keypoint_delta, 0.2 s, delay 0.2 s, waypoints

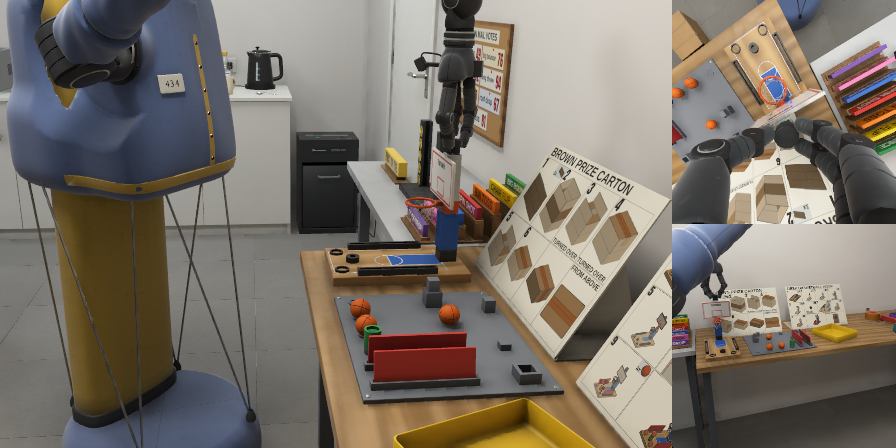R 237 261 1374, 0 100 -2, 46 2 89, 24, tips 0 -23 176, 15 22 178, -15 25 178. Base. Camera 534, 1 31 95, 100 -2 0

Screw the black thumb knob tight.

R499501502497501520504500479t500502499i500498500m500497499 B501500500
